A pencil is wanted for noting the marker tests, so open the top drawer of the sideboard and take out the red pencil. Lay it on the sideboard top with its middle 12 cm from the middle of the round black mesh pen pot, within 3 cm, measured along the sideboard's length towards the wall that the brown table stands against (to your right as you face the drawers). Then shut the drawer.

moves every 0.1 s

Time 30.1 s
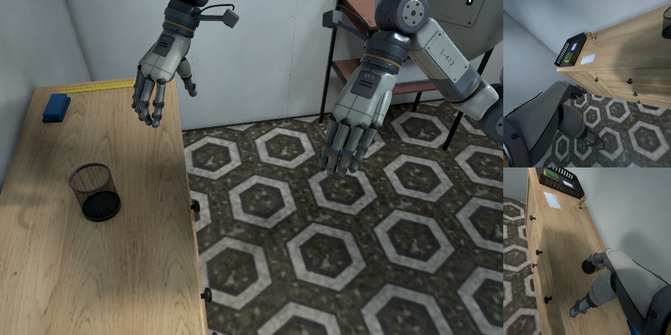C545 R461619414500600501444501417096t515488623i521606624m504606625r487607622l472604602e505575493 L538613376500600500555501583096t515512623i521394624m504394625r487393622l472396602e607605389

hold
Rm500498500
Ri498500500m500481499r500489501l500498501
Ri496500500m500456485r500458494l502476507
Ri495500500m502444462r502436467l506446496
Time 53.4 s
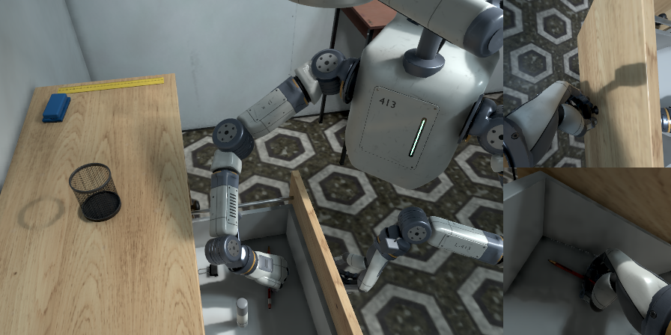C545 R512728381501599517600499498000t518536605i520552607m507544566r490541559l478540553e489655430 L544705370418546532488429570021t517472624i522437626m503436626r488444622l472442609e647674363

R500485497500503501500
R498478496500505500500t501504499i501496498r500501499
R496466495500509500500m500500499r500501498l500501499
R495455495500513501500t500503499i500497498
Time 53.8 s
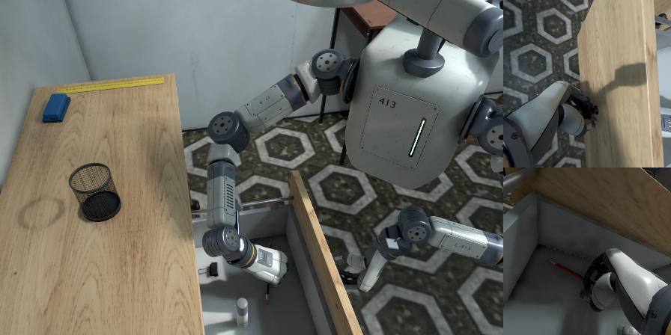C545 R511718379501599517599500489000t518536606i520552608m507544565r490542558l478541552e486652433 L544705370418546532488429570021t517472624i522437626m503436626r488444622l472442609e647674363

R495448500499516502500t500502500i500498499m500500501r500500501l501500500e484475523
R495447507499517502500l501499502e484473530
R494447514500518501500t500502499i501497498m500500502r500499502
R494448518500518501500t500503499
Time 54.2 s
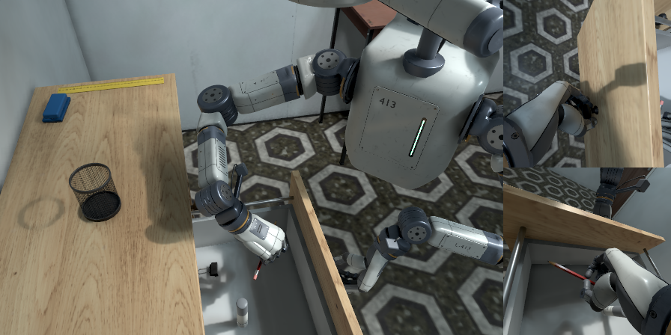C545 R508695381502599515593503464000t518536606i519552608m507544566r490542559l479541553e480641445 L544705370418546532488429570021t517472624i522437626m503436626r488444622l472442609e647674363

R493448520500518501500t500503498i500496497
R494449520500518501500t500504498m500500499r499501499l500500499
R494449520500517501500i501495497m500500498r499501498l500501498
R494449520500517501500m500500497
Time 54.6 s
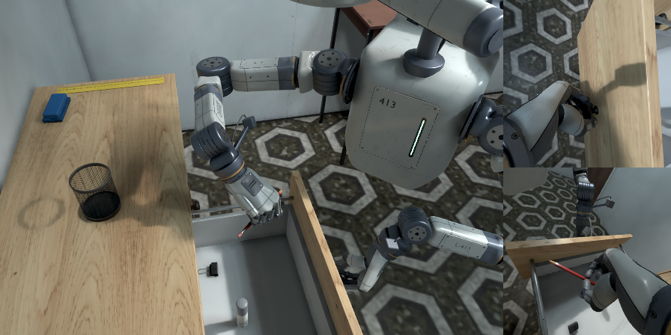C545 R505672390504599512580504441000t518536606i519552608m507544565r490542558l478541553e478631461 L544705370418546532488429570021t517472624i522437626m503436626r488444622l472442609e647674363

R491451519500518501500r500501498
R487454519500519501500m500501498l500500499
R482460518499518502500
R476467517499518502500
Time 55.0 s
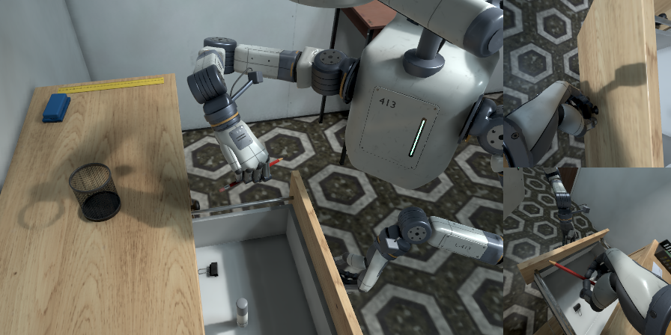C545 R500652398505599510560505420000t518536606i519552608m507545563r490543556l478542551e481624474 L544705370418546532488429570021t517472624i522437626m503436626r488444622l472442609e647674363

R472476515500518501500
R468483513500519501500i500496498
R463490512500519502500t500502499i500497498m500499502r500500501l501500501
R458494511499518502500i500498499m500499503r500499502l501499502
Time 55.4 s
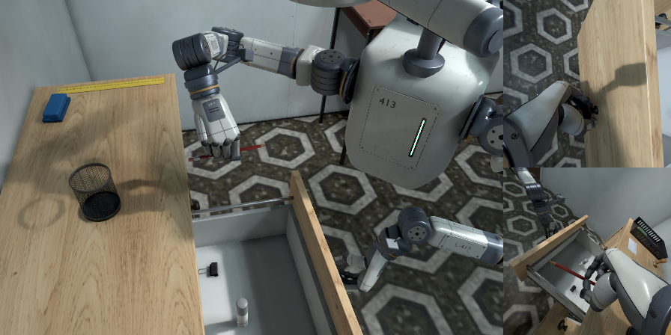C545 R486644404505600507535505407000t518536606i519552608m507545563r490543557l478542551e484622482 L544705370418546532488429570021t517472624i522437626m503436626r488444622l472442609e647674363

R455498511499518502500m500499504r500499503
R454500511499518502500l500499502
R454500510500518502500 Lt504472489i499517494
R454500510500519503500
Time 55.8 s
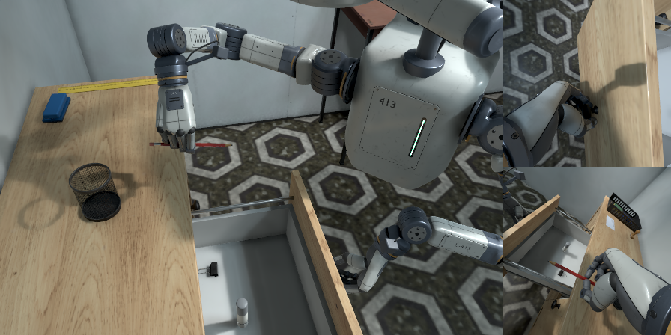C545 R465643409505600505508504400000t517536606i519552608m507544567r490542559l478540554e486622484 L544705370418546532488429570020t517472624i522437626m503436626r488444622l472442609e647674363

R454500510499519503500
R454500511499518503500i501497498
R454500510499518502500t501503499i501496498
R454500510499519502500m500500499r500500499l501501499
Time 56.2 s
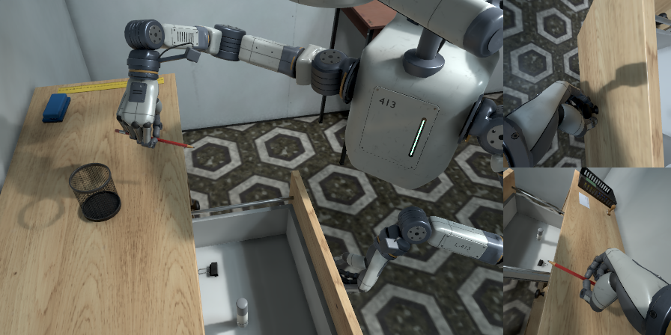C545 R445644414503600502479503402000t518536606i519552608m507544567r490542559l478540554e485622483 L544705370418546533488429570020t518471624i523437626m503436626r488444622l472442609e647674363

R453500510499519503500t500504498i500495497m500500498r500500498
R454500509499518503500i501495497m500500497l500501498e494499486
R458503508500518502500t500505498m500501498r500501498e494498486
R462507507500516502500m500501498r500501498l500501498e495498487 Le503498501
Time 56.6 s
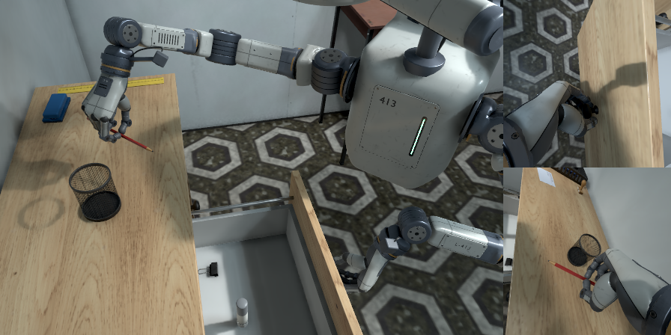C545 R425644418501600501453501412000t518536606i520552608m507544564r490542558l478541552e482622477 L544705370418546533488429570020t518471624i523437626m503436626r488444622l472442609e647673363

R469514504500511502500
R477519501500505502500
R484524499
R487526498t500503499i500496498
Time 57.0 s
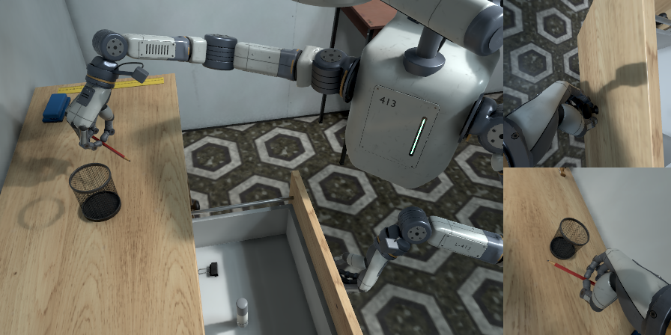C545 R414653419500600501444501417000t518536606i520552608m507545563r490543556l478542551e480623472 L544705370418546533488429570020t518471624i523437626m503436626r488444622l472442609e647674363

R490524498t500502499i500497498m500499502r500499502l501499502
R493520498m500499503
R497511499m500499504r500499503l501499503
Rl500499502
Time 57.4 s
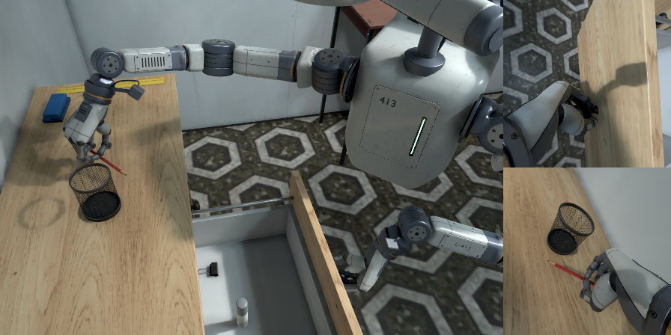C545 R410661419500600501444500417000t518536606i519552608m507544566r490542558l479541553e480625470 L544705370418546533488429570020t518471624i523437626m503436626r488444622l472442609e647674363

hold
hold
R500500500
R502505499
R504511498
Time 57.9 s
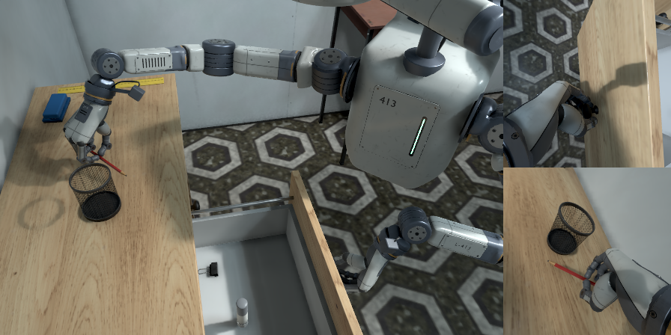C545 R411662419499600501444500417000t518536606i519552608m507544567r490542560l478540554e480625471 L544705370418546533488429570020t518471624i523437626m503436626r488444622l472442609e647674363

R504513499
R503514498
R501511499
R500508500
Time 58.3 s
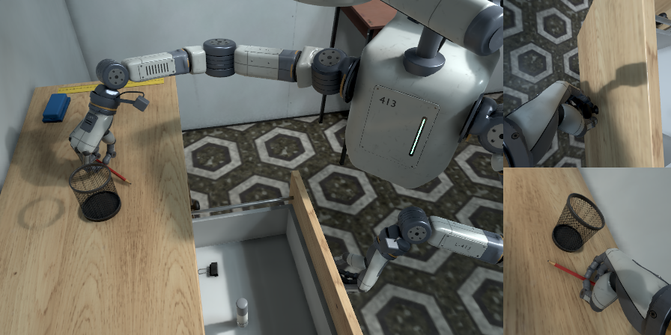C545 R412668418499600501444500417000t518536606i519552608m507544567r490542560l478540554e481626473 L544705370418546533488429570020t518471624i523437626m503436626r488444622l472442609e647674363

R500506500
R501505500
R501503500
R500502501
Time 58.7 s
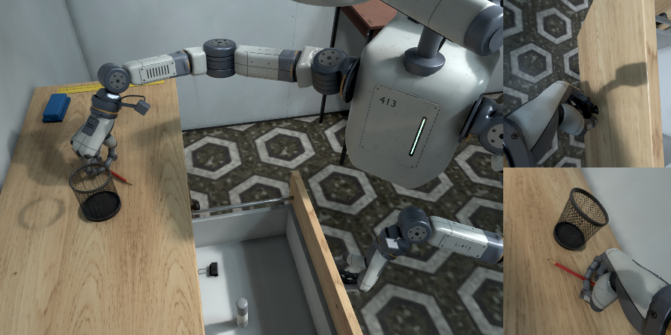C545 R412670418499600501444500417000t518536606i519552608m507544567r490542560l478540554e481627473 L544705370418546533488429570020t518471624i523437626m503436626r488444622l472442609e647674363

R500502500
R500502500
hold
hold
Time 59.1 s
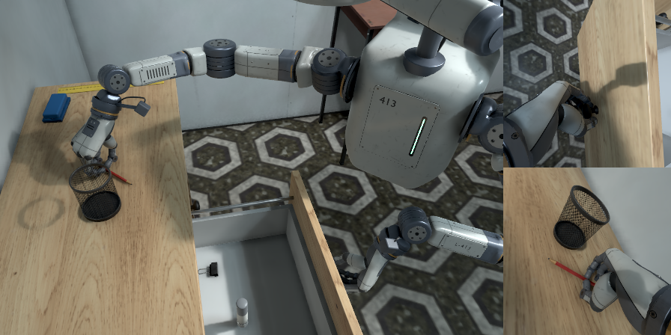C545 R412671418499600501444500417000t517535606i519552608m507544567r490542560l478540554e481627473 L544705370418546533488429570020t518471624i523437626m503436626r488444622l472442609e647674363

hold
R500500500499500500500
R500501500
R500502501
R500502500500501499500
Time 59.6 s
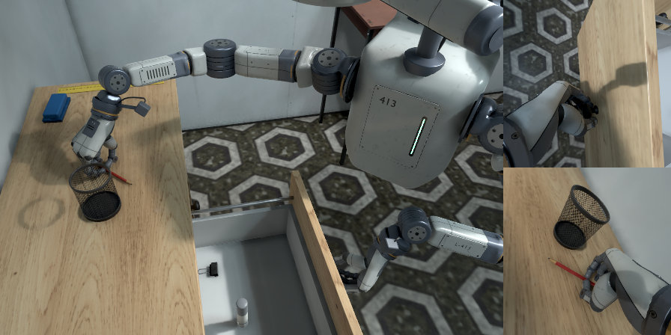C545 R412671418499600500444500417000t517535606i519552608m507544567r490542560l478540554e481627473 L544705370418546533488429570020t518471624i523437626m503436626r488444622l472442609e647674363

hold
R500500500500500500500
hold
hold
R501501500 Lt502473489i497517494
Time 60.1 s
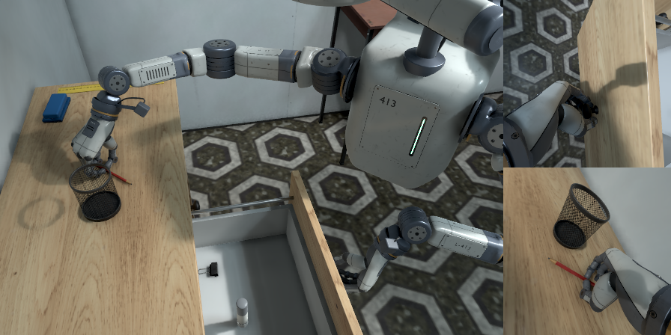C545 R412672418500600500444500417000t517535606i519552608m507544567r490542560l478540554e481627473 L544705370418546533488429570020t518471624i523437626m503436626r488444622l472442609e647674363

R501502500
R500502500500499500500
R500502500
Rt501504499
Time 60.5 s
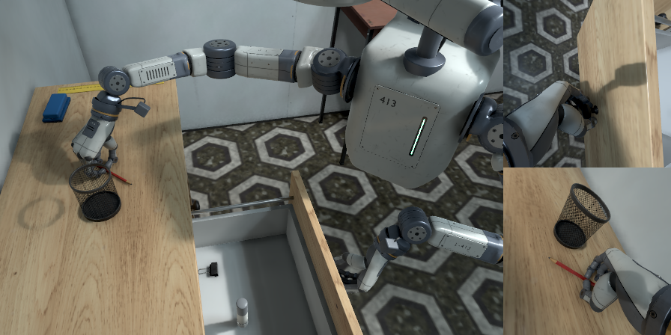C545 R412672418500600499444500417000t518535606i519552608m507544567r490542560l478540554e481627473 L544705370418546532488429570020t517471624i521437626m503436626r488444622l472442609e647674363

Ri500496498
Rm500500499r500500499l500501499
Rt501505499i501495497m500501498r500501498l500501498
Rm500500497
R500500500m500500497r500501498l500501498
Rm500500498r499501498
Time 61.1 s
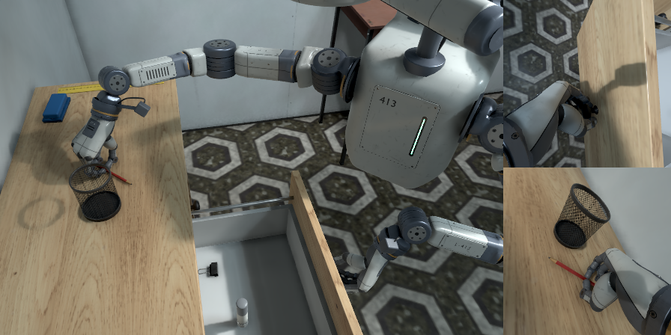C545 R412672418500600500444500417000t518536606i519552608m507544564r490543557l478542552e481627473 L544705370418546532488429570020t517471624i521437626m503436626r488444622l472442609e647674363

hold
hold
Rt501503499i501497498
Rt500501500i500499500
Rt500498500i500502500
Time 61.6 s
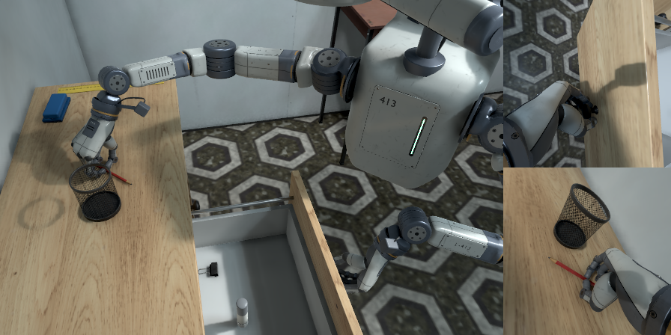C545 R412672418500600500444500417000t518536606i519552608m507544563r489543556l478542551e481627473 L544705370418546532488429570020t517471624i521437626m503436626r488444622l472442609e647674363

Rt500496501i499504500r501500500
Rt500492500i499512500m500499502r500499502l500499501
Rt499485500i498517499m500499506r500498504l500500503
Rt499491499i498516499m500499507r500500504l500499504
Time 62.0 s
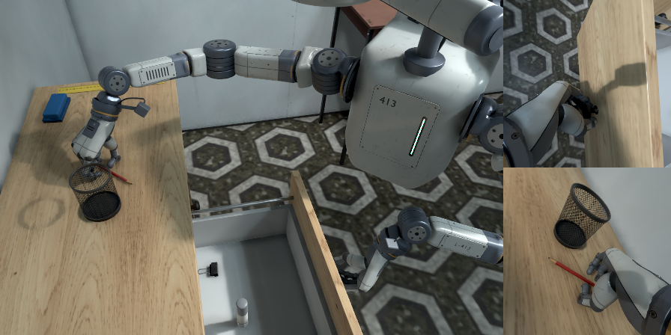C545 R412672418500600500444500417015t517524606i518566608m507543567r490542559l478542553e481627473 L544705370418546532488429570020t517471624i521437626m503436626r488444622l472442609e647674363

Rt499497500i498511499m499500506r500500504l501498506
Ri499502500m499500505r500500504l501498504
Ri500498501r500499502l501500502
Rr500500502l500500502
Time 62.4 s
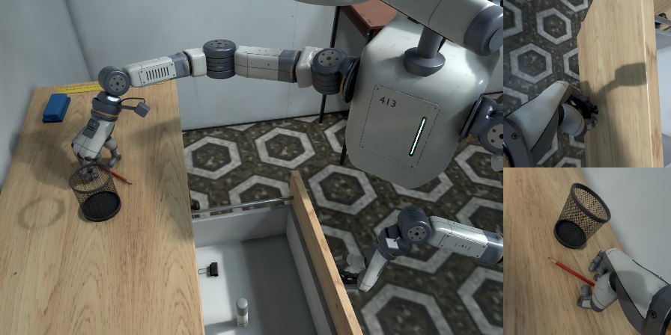C545 R412672418500600500444500417018t517524606i517570608m506543573r490542563l478540558e481627473 L544705370418546533488429570020t517471624i521437626m503436626r488444622l472442609e647674363

Ri500500501m500500501r500499503l501499502
Ri500499500l500500501
Rr500499501l501500501
Rr500499501
hold
R501499500
R501494500
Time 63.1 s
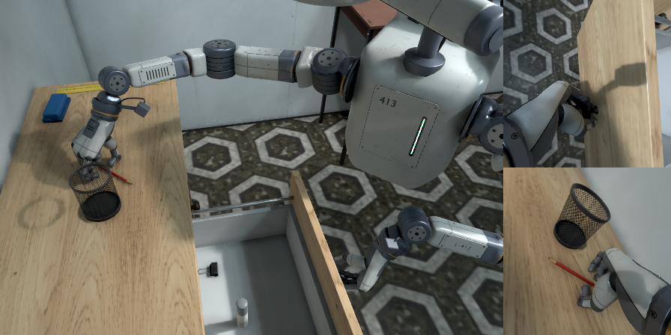C545 R412672418500600500444500417017t517524606i517570608m506543574r490540566l479539560e481627473 L544705370418546532488429570020t517471624i521437626m503436626r488444622l472442609e647674363

R500486500
R500478500
R501471500 L501501499
R504464501 L493501497
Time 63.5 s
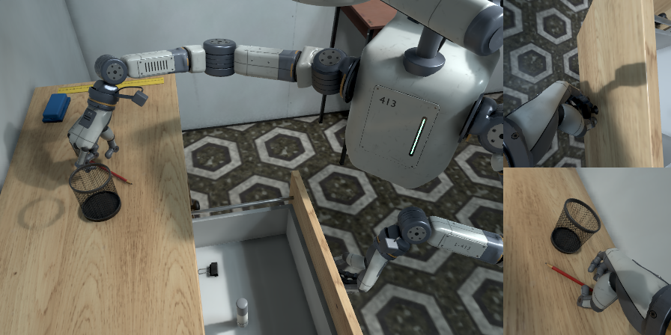C545 R412663418500600500444500417017t517524606i517570608m506543574r490540566l479539560e480625472 L544705370418546533488429570019t517471623i521438625m503436626r488444622l472442609e647674363

R510460502 L483501495
R519463504 L470499493t502474490i500511496
R522471505 L457499491t500474491i501512496
R520480504 L450499489
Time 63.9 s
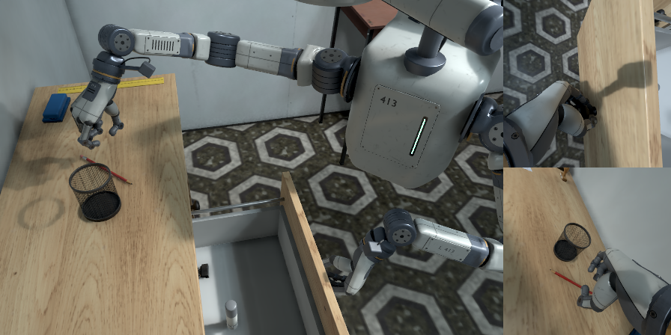C545 R419647420500600500444499417017t517524606i517570608m506543574r490540566l479539560e482622477 L535705368418548532485429569015t518471623i520442623m503439625r488444622l472442609e636677363

R514488503 L449499489e452504495
R506495501 L448498489
R500500500 L448498489
L448499489
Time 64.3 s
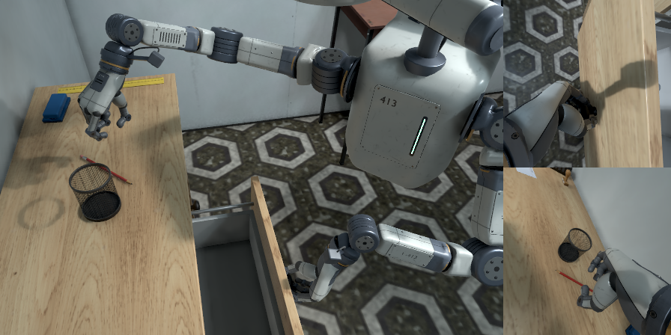C545 R423643421500600499444499417017t517524606i517570608m506543574r490540566l479539560e483622479 L515705364419548532485429569016t518471623i520442623m503439625r488444622l472442609e617678361

L449499489
L449498489
L448498488e455485502
L449498488e455481503
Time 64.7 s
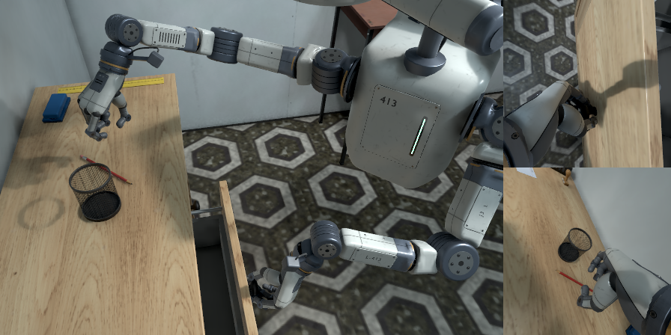C545 R423643421500600500444500417017t517524606i517570608m506543574r490540566l479539560e483622479 L496705360419548533485429569016t518472623i520443623m503440625r488444622l472442609e599675363

L452499489e458477501
L458499490e463473498
L465499491499500502500e468473499
L472499492e474477501
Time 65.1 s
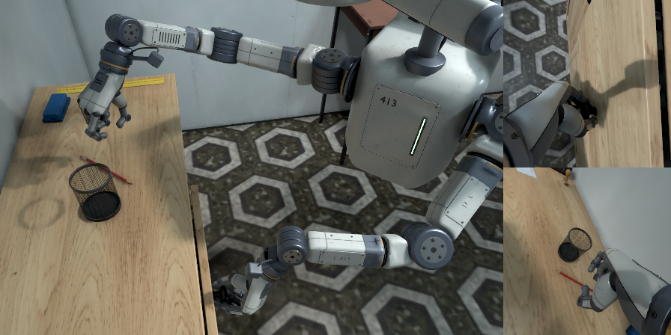C545 R423643421500600499444499417017t517524606i517570608m506543574r490540566l479539560e483622479 L480705357419548533485429569016t518472623i520443623m503440625r488444622l472442609e583664362

L477499493e479481503
L480499494e482485506
L484498494e486488506
L489498495499500502500
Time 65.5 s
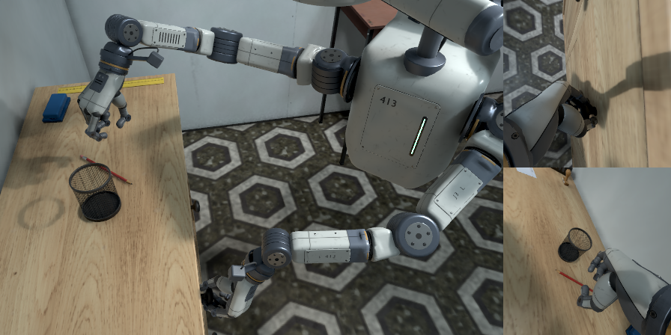C545 R423644421500600500444500417017t517524606i517570608m506543574r490540566l479539560e483622479 L474705356419548533485429569016t518472623i520443623m503440625r488444622l472442609e576658364

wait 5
R499501499
hold
hold
R499501500
L500501500500500500500
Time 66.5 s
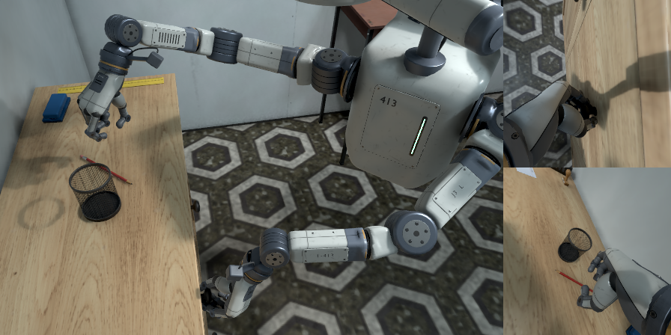C545 R423644421500600500444500417017t517524606i517570608m506543574r490540566l479539560e483622479 L473705356419549533485429569016t518472623i520443623m503440625r488444622l472442609e576657364

hold
L499501499
hold
L500500500500500500500
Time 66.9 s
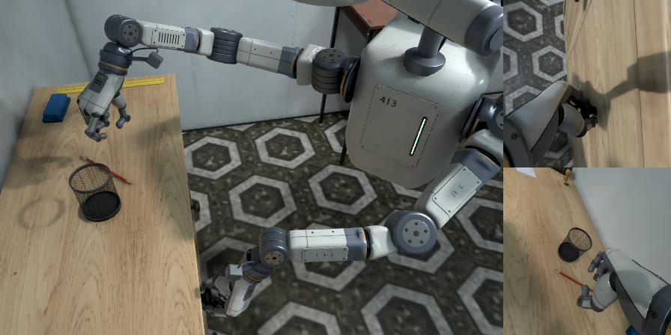C545 R423644421500600500444500417017t517524606i517570608m506543574r490540566l479539560e483622479 L473705356419549533484429569015t518471623i521442624m503439625r488444622l472442609e575657364

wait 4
Lt500486496i500507498m501504498
Lt500499500i500501500m500501500
Lt500502500i500498500m500498500r500498500l500498500
Lt500504500i500496500m500496500r500495500l500495500
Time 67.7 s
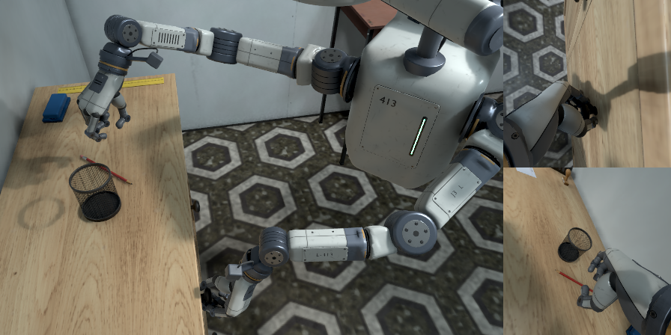C545 R423644421500600500444500417017t517524606i517570608m506543574r490540566l479539560e483622479 L473705356420550533484429569018t518473624i521442624m503438626r488443622l472442609e575657364

Lt499508500i500488501m500489500r500486500l500489500
Lt498521500i500478501m500483499r500475500l500476500
Lt497518500i500476501l500480500
Lt498510500i500475499m501489499l501487499
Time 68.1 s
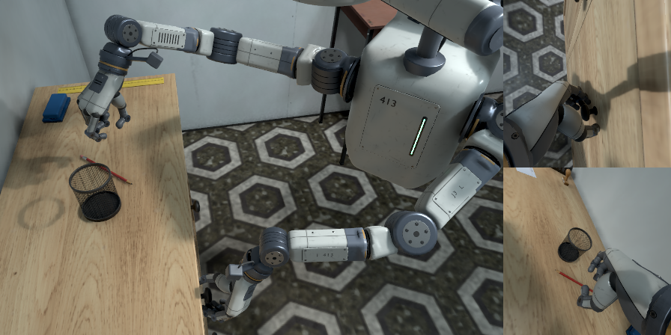C545 R423644421500600500444500417017t517524606i517570608m506543574r490540566l479539560e483622479 L473705356419549533484429569052t517489624i521422625m503422625r488421622l472420610e576657364

Lt499501500i500482498m501494500r500495500l501494499
Li500497500
Li500507501
Li500509502
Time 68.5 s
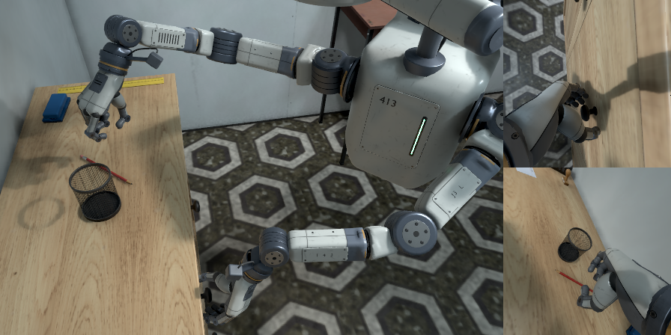C545 R423644421500600500444500417017t517524606i517570608m506543574r490540566l479539560e483622479 L473705356419549532484429569062t516490624i521411624m504416625r488416622l473414609e576657364

Li500506501
hold
hold
Li500502500
L501499499500500501500
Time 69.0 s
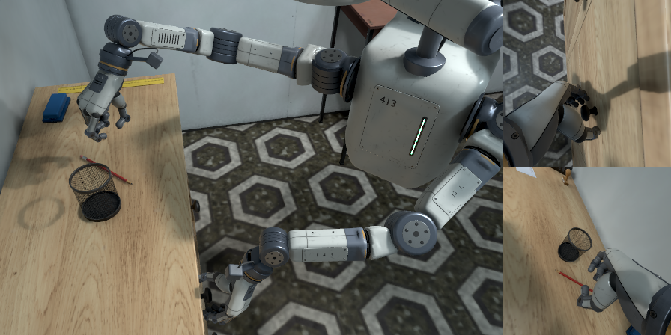C545 R423644421500600500444500417017t517524606i517570608m506543574r490540566l479539560e483622479 L473705356419549532484429569059t516490624i521417625m504416625r488416622l473414609e576657364

L504498498500500502500
L508496499499500503500e512502487
L512495501i500499500
L519493503
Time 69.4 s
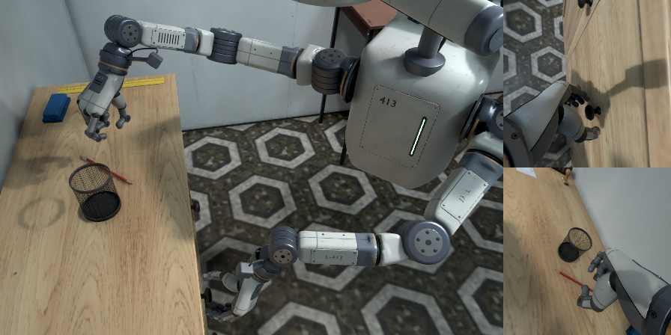C545 R423644421500600500444500417017t517524606i517570608m506543574r490540566l479539560e483622479 L478703356418547532487429570059t516490624i521417625m504416625r488416622l473414609e580659360

L528489506
L535485507
L539483508501501500500
L536484508
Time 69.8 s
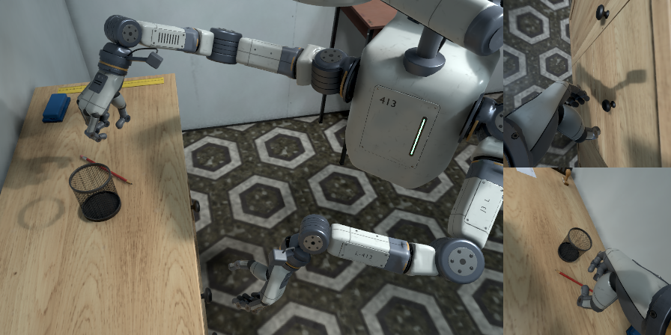C545 R423644421500600500444500417017t517524606i517570608m506543574r490540566l479539560e483622479 L493696359418547532487429569059t516490624i521417625m504416625r488416622l473414609e594662352

L526488505
L516493503
hold
L501499501500500500500
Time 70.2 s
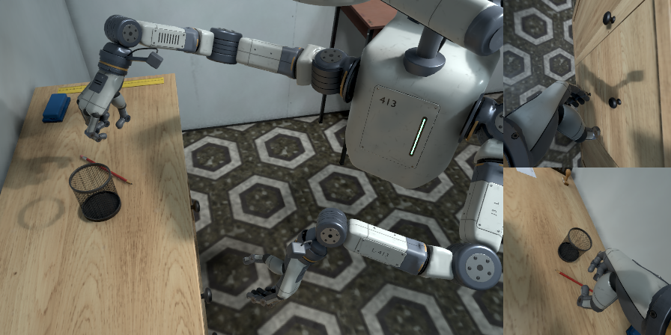C545 R423644421500600500444500417017t517524606i517570608m506543574r490540566l479539560e483622479 L499694360418547532487429569059t516490624i521417625m504416625r488416622l473414609e601663349

hold
hold
hold
hold
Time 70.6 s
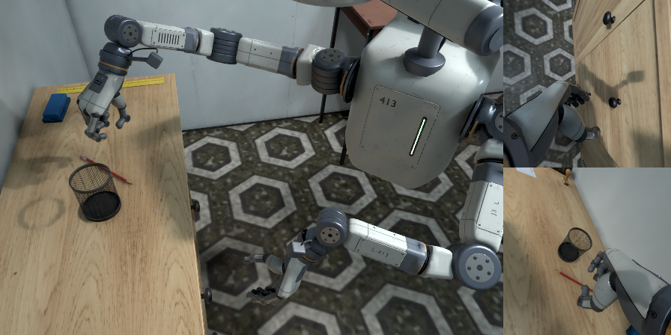C545 R423644421500600500444500417017t517524606i517570608m506543574r490540566l479539560e483622479 L499694361418547532487429569059t516490624i521417625m504416625r488416622l473414609e601663349

hold
hold
hold
hold
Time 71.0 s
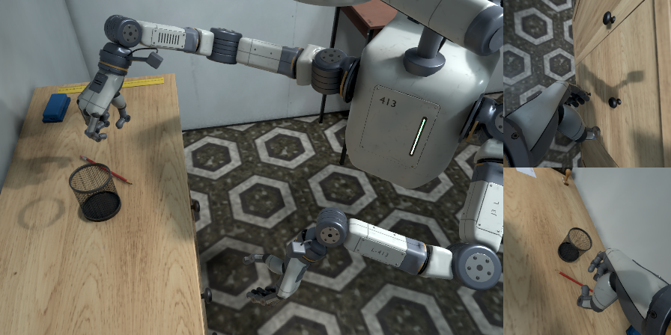C545 R423644421500600500444500417017t517524606i517570608m506543574r490540566l479539560e483622479 L499694361418547532487429569059t516490624i521417625m504416625r488416622l473414609e601663349

done
